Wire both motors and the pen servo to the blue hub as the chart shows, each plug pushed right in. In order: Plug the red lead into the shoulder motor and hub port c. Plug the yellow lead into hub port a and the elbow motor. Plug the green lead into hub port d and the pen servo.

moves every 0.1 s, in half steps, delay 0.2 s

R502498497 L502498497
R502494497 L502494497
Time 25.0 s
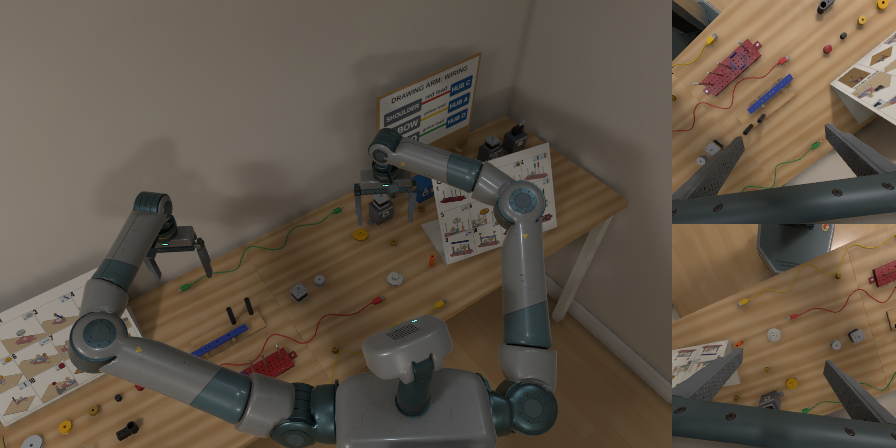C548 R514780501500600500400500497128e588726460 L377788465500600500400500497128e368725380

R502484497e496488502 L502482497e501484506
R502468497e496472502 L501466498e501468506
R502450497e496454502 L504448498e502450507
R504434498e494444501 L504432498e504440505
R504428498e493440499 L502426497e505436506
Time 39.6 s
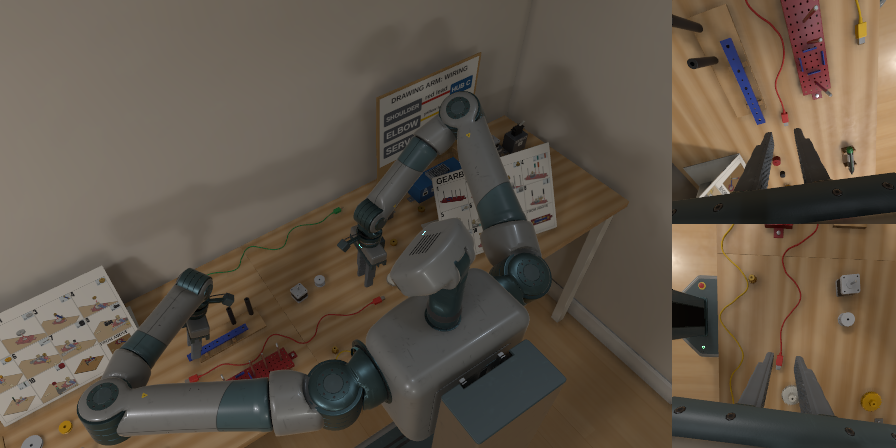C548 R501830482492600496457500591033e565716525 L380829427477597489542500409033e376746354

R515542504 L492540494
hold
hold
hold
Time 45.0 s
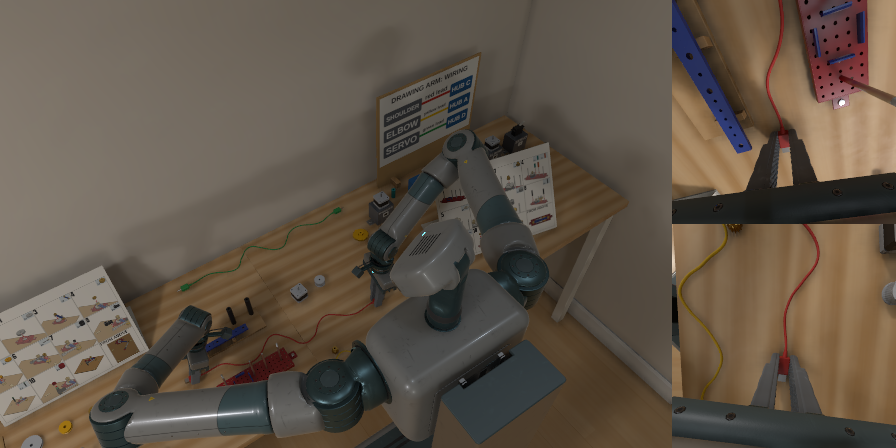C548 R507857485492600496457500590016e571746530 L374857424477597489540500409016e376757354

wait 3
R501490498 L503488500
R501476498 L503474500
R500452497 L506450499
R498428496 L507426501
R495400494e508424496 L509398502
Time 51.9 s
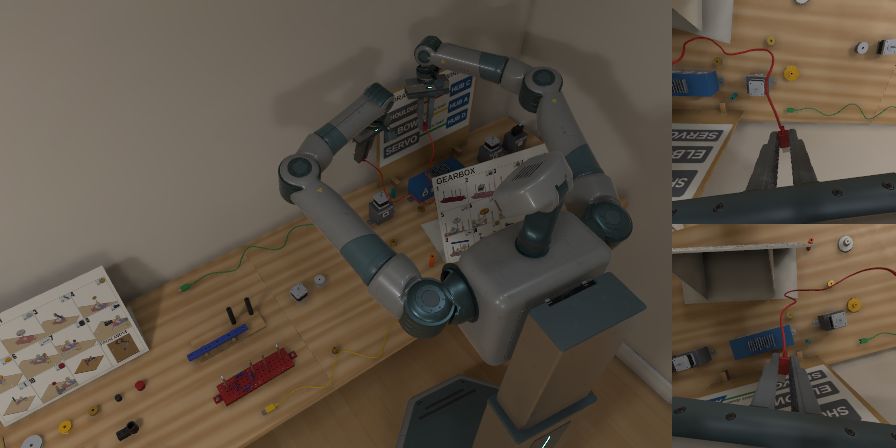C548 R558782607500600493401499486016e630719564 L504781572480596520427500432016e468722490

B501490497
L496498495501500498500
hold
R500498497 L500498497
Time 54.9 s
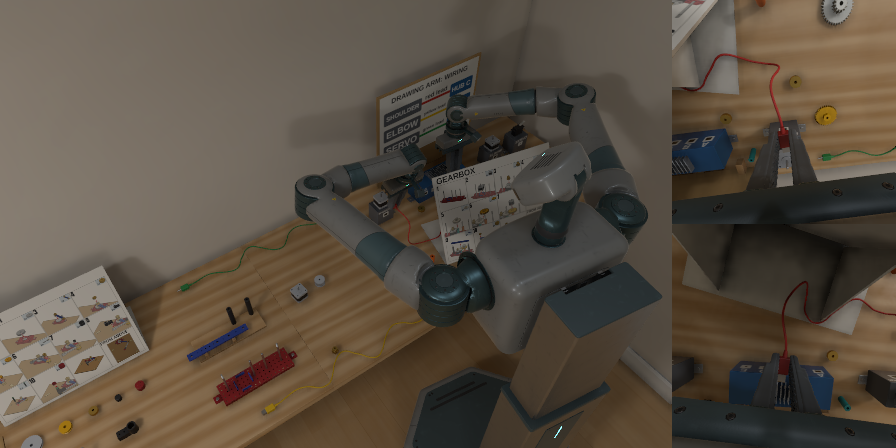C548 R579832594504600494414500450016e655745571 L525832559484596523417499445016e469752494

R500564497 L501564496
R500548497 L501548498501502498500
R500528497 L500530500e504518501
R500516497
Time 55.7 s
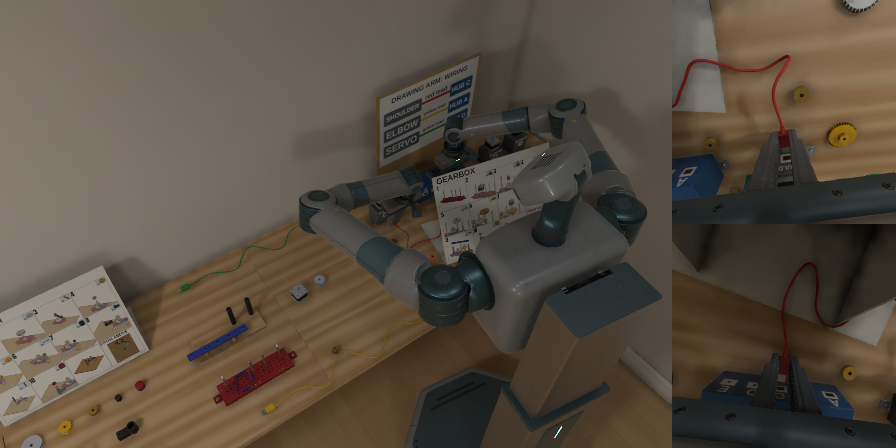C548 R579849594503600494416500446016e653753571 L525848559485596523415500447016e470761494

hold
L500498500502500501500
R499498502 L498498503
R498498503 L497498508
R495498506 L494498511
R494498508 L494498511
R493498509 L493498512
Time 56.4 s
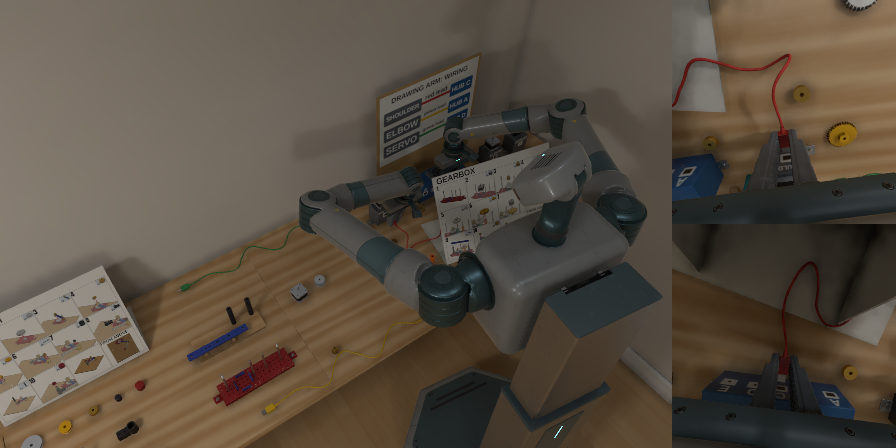C548 R579849595503600494416500447016e653754571 L525848560485596524415500447016e470761494

R493498509 L491498511
R491498511501500498500 L491498511
R491498511 L491498511
R491498511 L491498511
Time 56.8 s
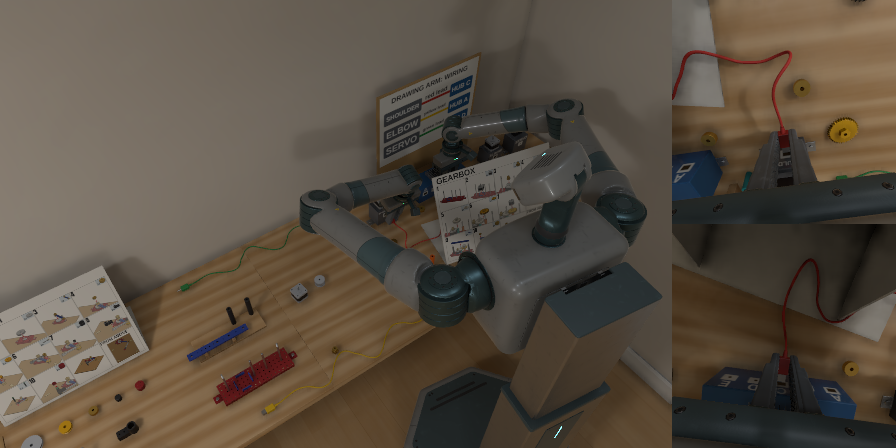C548 R578849597503600494415500447016e651754571 L523848562485596524415500447016e470761494

R492496514 L491498511
R492496514 L490496513
R491496515 L491496515
R489496517 L487498520503498502500
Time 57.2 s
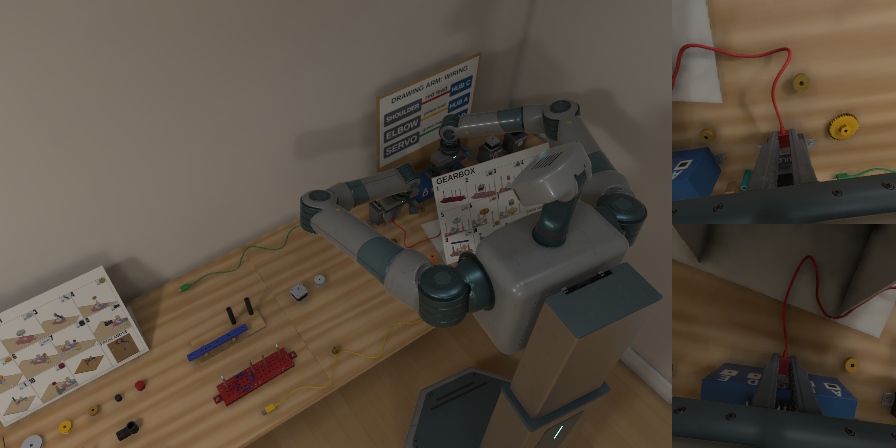C548 R577849598504600493416500446016e648754571 L523849564485596523415500447016e470761494

R488496519 L484498523
R488496521 L484498523
hold
R492496514
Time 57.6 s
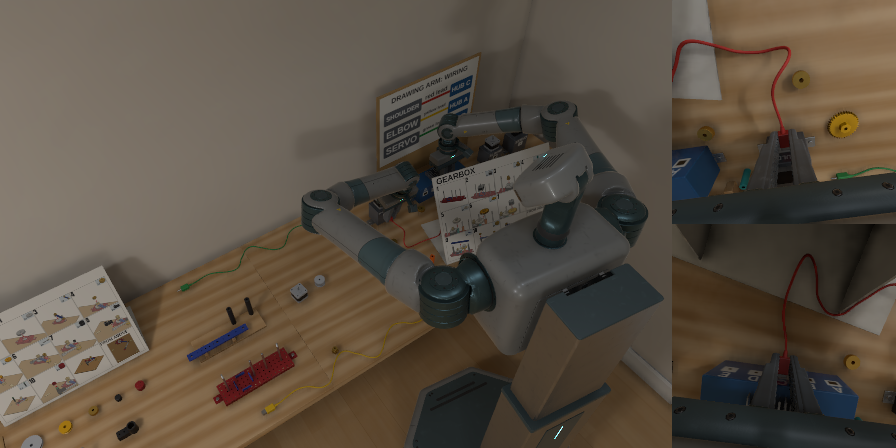C548 R576849600505600493416500446016e646755571 L522849565485596522416499446016e471761495

L491498511
hold
hold
R497498508 L496498505
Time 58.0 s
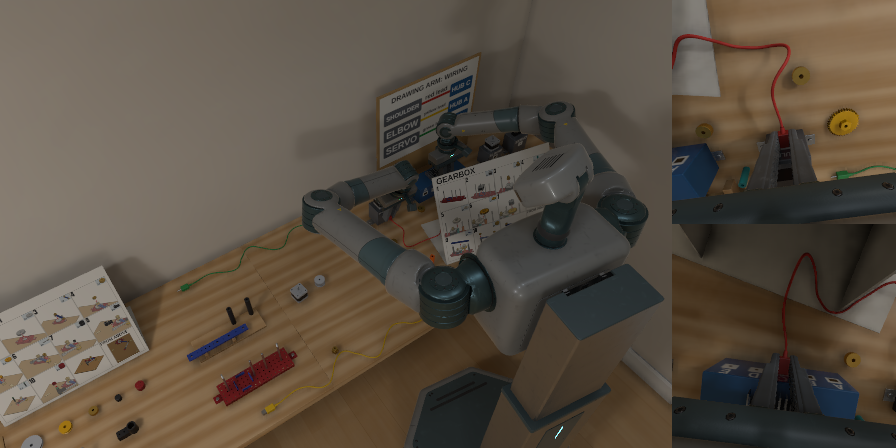C548 R576849600505600492416500446016e645755571 L521849566485596523416499446016e471761495

R500498500 L501498498
R502498497e514490501 L504498495
R505498494 L505498494
L503498492
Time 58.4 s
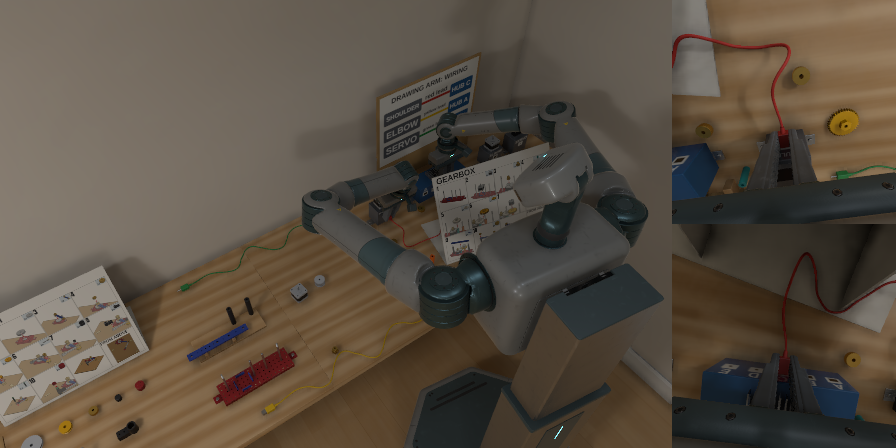C548 R576849600505600494416501446016e646755571 L521849566484596524416500446016e471761495

hold
hold
hold
L501496496500500500500 B500500500
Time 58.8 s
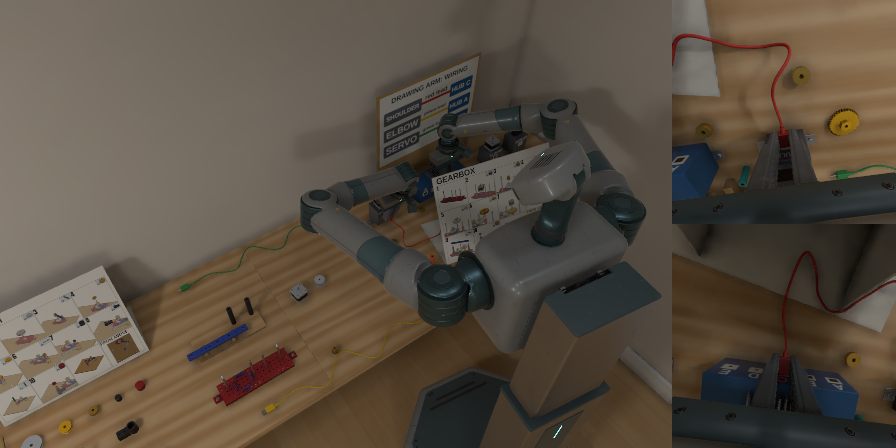C548 R576849600504600495416500446016e648754571 L521849566484596524416500446016e471761495

hold
hold
hold
R504496495500500500511 L502496497500500500511
hold
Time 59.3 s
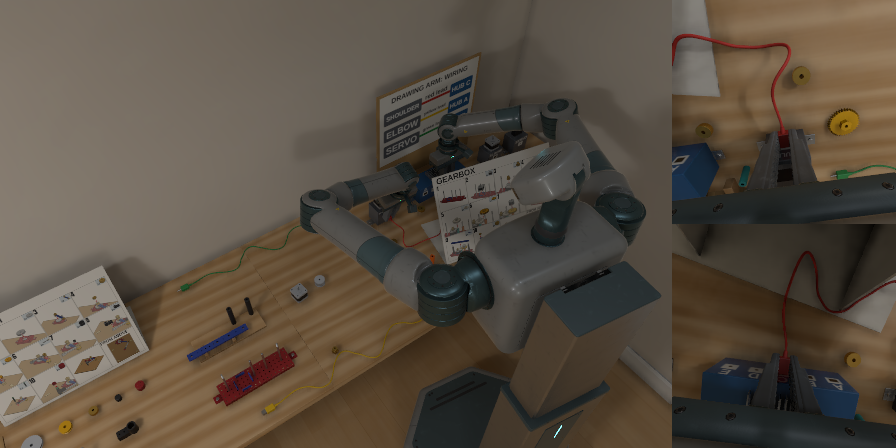C548 R576849600504600495416500446016e648754571 L521849566484596524416500446016e471761495

hold
hold
hold
R500496497 L501496496
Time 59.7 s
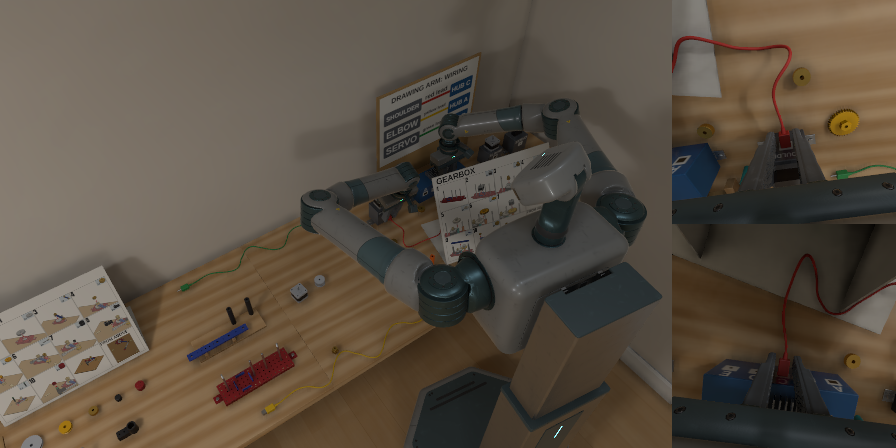C548 R576849599504600495416500446027e648753571 L522848565484596524416500446027e471761495

R500484497 L505486491498500499500
R501464498 L507466485
R499440502 L509444482
R499416502 L510418480498502499500
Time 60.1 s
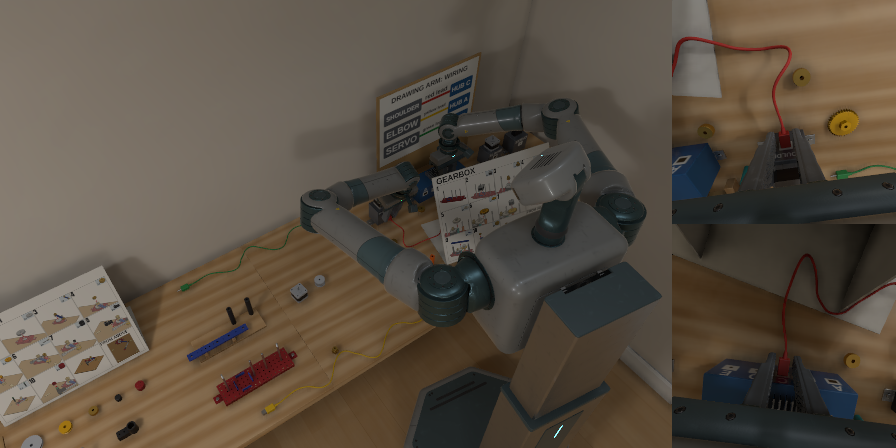C548 R576847599504600495416500446027e648753571 L522847565485596524416500446027e470760495

R497394500 L509396485e493442499
R498374499 L505376491e491428498
R501362498e502456501 L502364497e496418499
R501354496e506428495 L497356500e498414499
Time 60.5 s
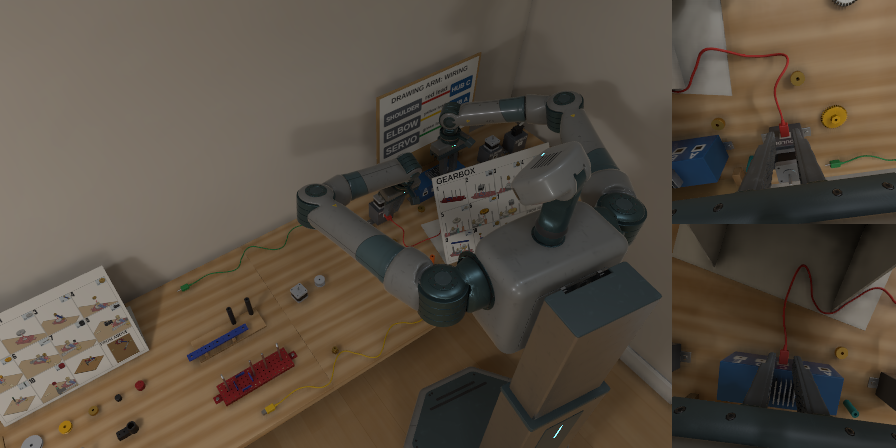C548 R576833600504600495416500446027e650745571 L523833563485596524415500447027e468752494

R502350494e503420492 L496350502
R502348497e500412490 L496346505
R504348495e496422489 L495348504
R501350496e495428486 L496348505
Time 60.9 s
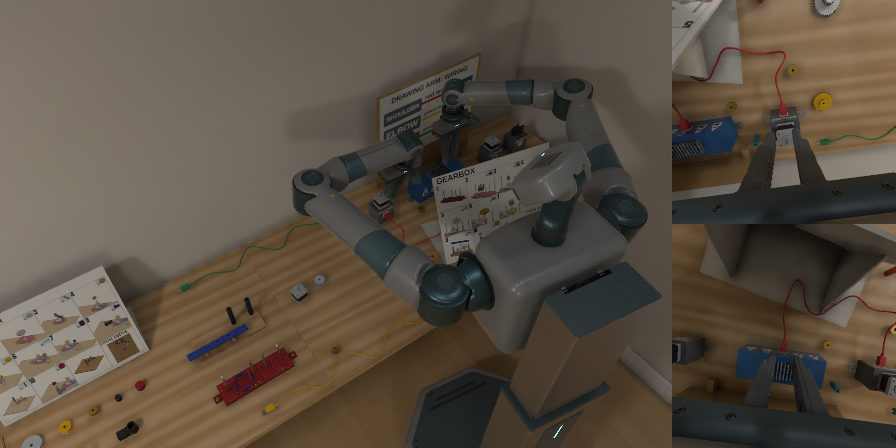C548 R576810600504600495416500446027e652733571 L523810563485596524415500447027e468738493

R501358496e488432486 L496356505
R501378496 L498376503
R501406496 L497406500
R501442496 L498444499
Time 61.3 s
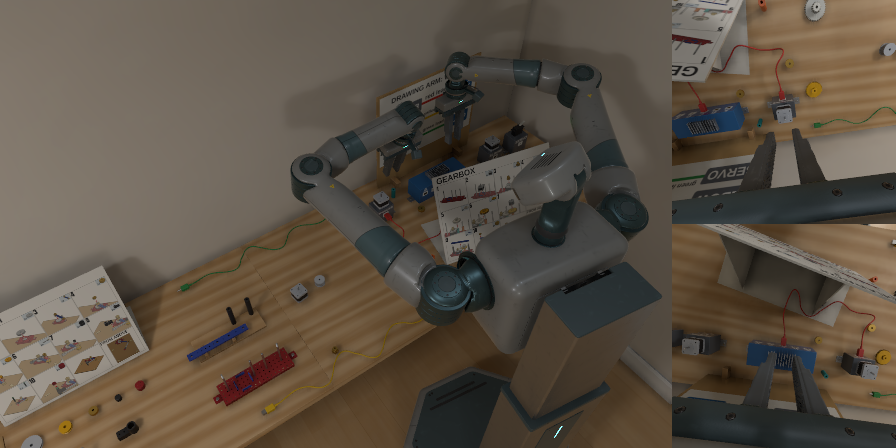C548 R576788600503600495416500446027e652721568 L522788565485596523415500447027e469726492

L498472499
hold
hold
hold
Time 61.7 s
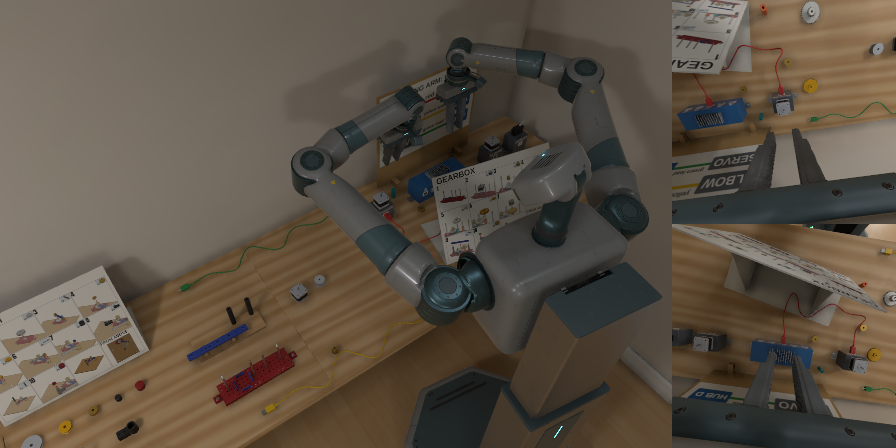C548 R576781599504600495416500446027e651718568 L522781565486596523415500447027e470722491

hold
B499501501
B495507504
B488517508
R496496492500500500500 B480528512
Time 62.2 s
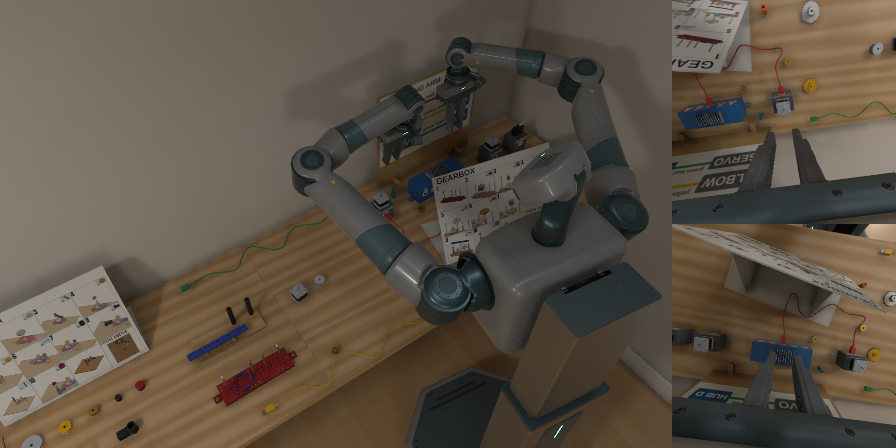C548 R575781599504600494416500446027e650718567 L521781564485596523416500446027e469722490

B474537517
B468544521
B464550524
B461553526
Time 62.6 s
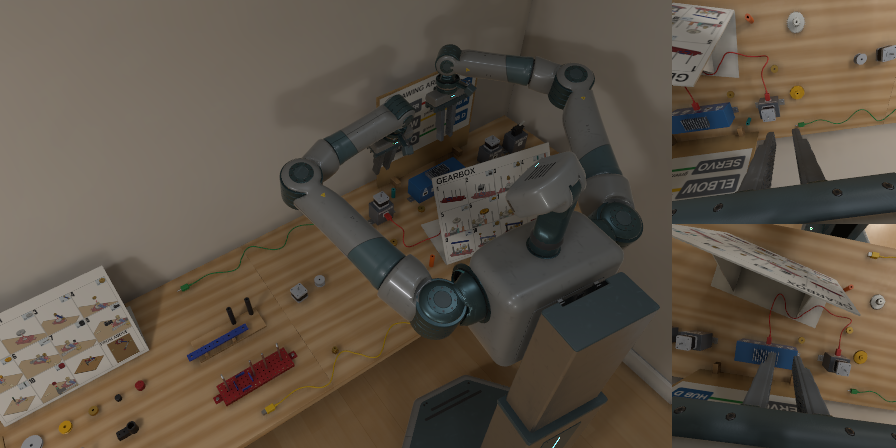C548 R561781585504600494418500443027e635718554 L509781548484596523418500443027e457722468

B461554526
B461553526
B463551525
B466547523
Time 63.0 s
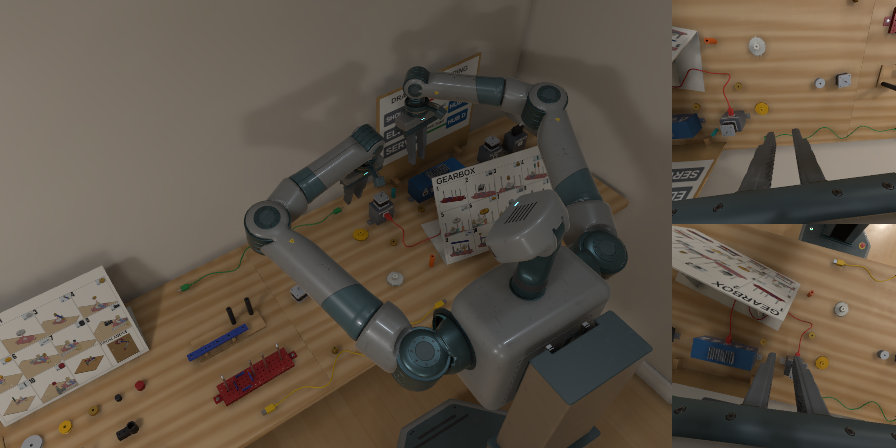C548 R533781554504600495423500436027e612718532 L484781513483596521423500437027e441722434

R503498500 B471541520
B477532516
B484523511
B491512506
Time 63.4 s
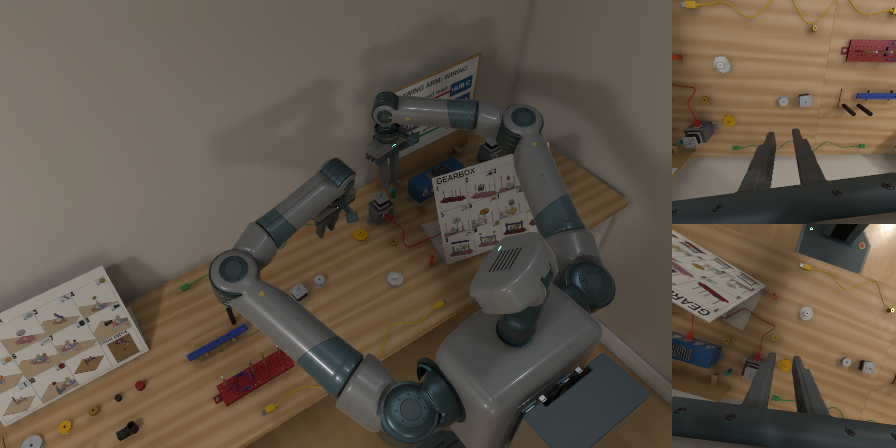C548 R514781530505600495427501432027e595718514 L468781486482596521426501432027e430722405

hold
hold
hold
hold
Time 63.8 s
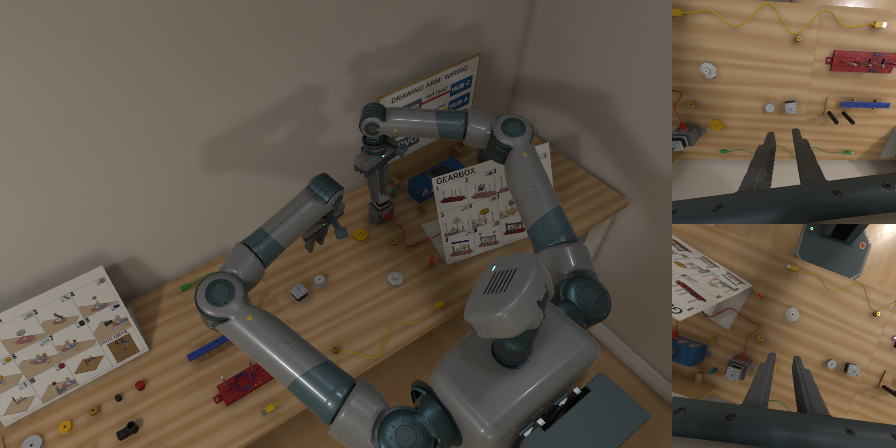C548 R512781526505600495428500431027e592718510 L466781482481596520427500431027e429722401

hold
hold
hold
hold
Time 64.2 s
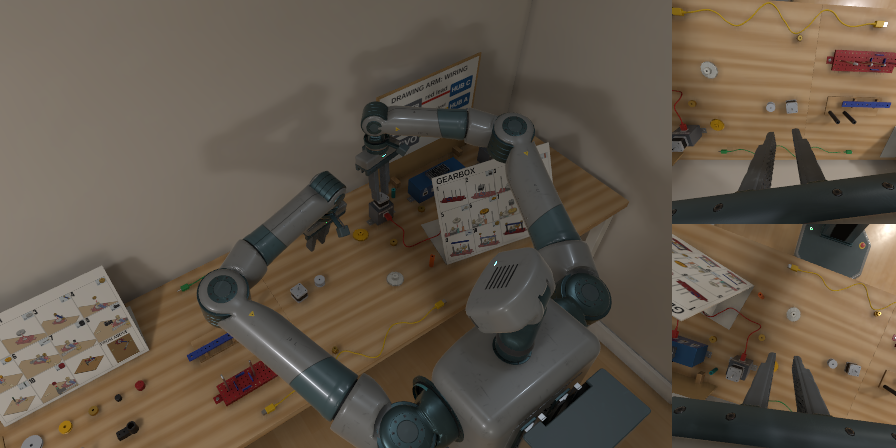C548 R512781526505600495428500431027e592718510 L466781482481596520427500431027e429722400

hold
hold
hold
R503500492500504500506 L499502489500496500506
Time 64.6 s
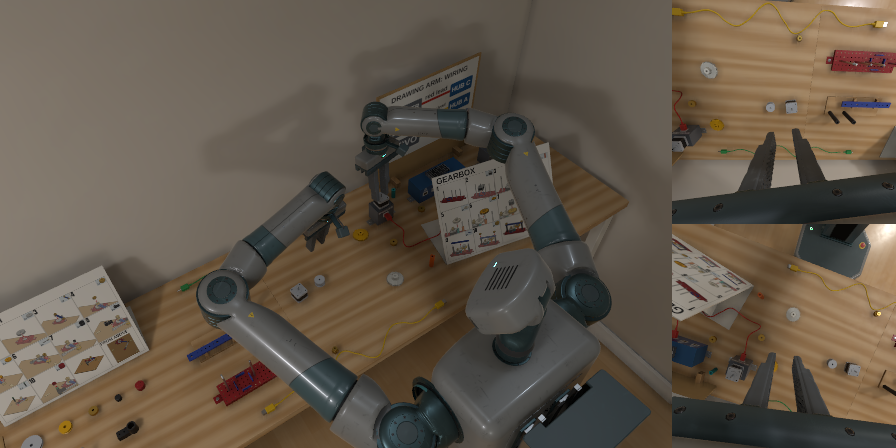C548 R512781527505600495428500431027e592718510 L466781483481596520427500431027e429722400

R508506486503510500500 L495506481500492497500
R514514475503520500500 L489514466499484494500
R521520466506530499500 L484522452499476492500
R527528455506540499500 L479528436500468490500
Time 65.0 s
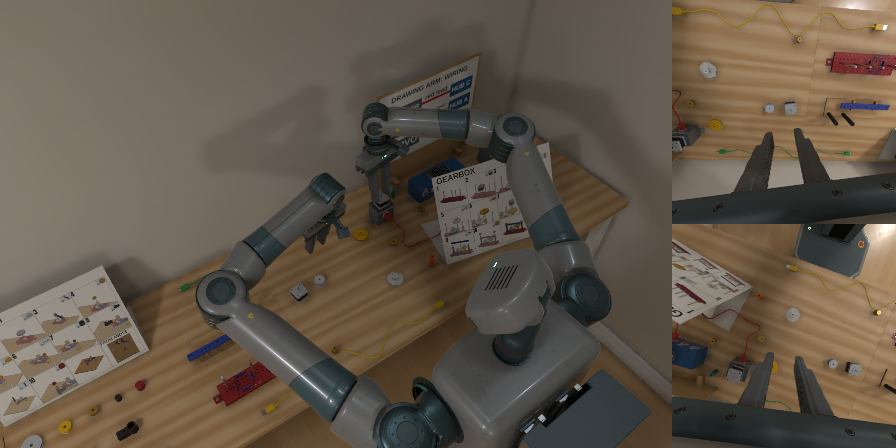C548 R513782525505600496425501434033e594718510 L465782481481596519430501429033e428723399

R532532449506548499500 L478534424499464489500
R534536443506552499500 L475536418498460486500
R537536443506552499500 L474538416498458486500
R535538441506552499500 L474538416498458486500
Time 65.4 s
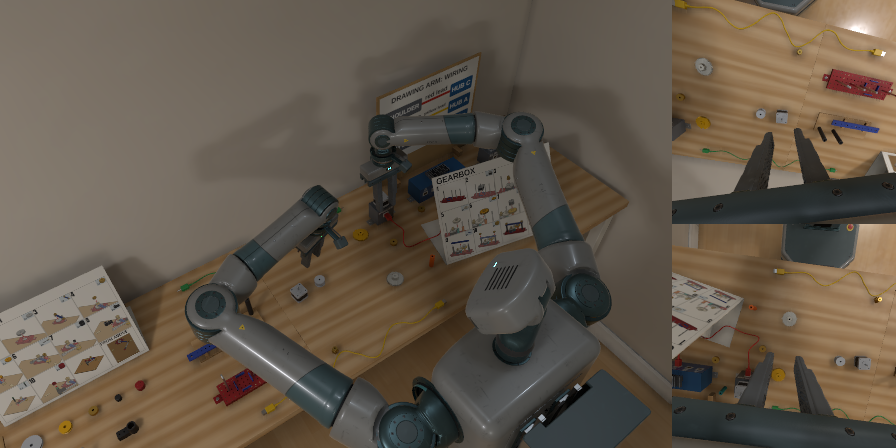C548 R518787519504600498411503454033e600719511 L462787470484597516444504417033e422726392

R537538443506552499500e527496501 L474538416498458486500
R537538443506554499500e523498500 L474538416498458486500e464526432
R538536441506554499500 L472538418498458486500e468524430
R538536441506554499500 L474538416497458488500
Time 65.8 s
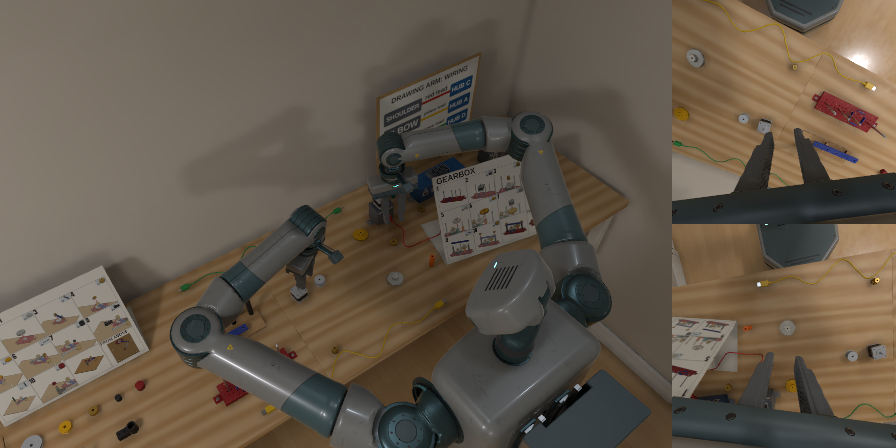C548 R523793510504600501402504480033e605718512 L457793458488599512464507407033e416731381

R538536441506554499500 L475540418495458486500
R537538443507552498500 L475540418497458485500
R537538443507552498500 L474538419498458486500
R537538443506552499500 L474538416498458486500
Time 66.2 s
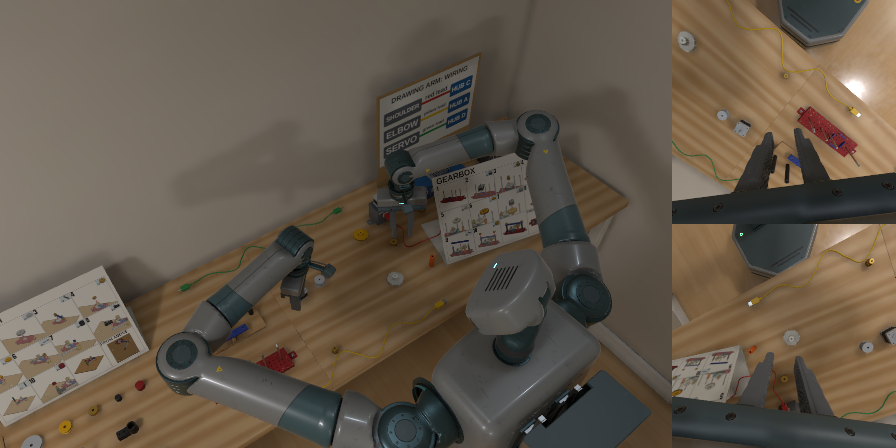C548 R529799501505600503401505510033e608718512 L453799445493599509487508401033e411735369

R538538441507554501500 L475538418498458486500
R538538441507554501500 L475538418498458486500
R538536441507554501500e493502499 L477538419497460488500
R538536441506554499500e490502500 L474538419497460488500
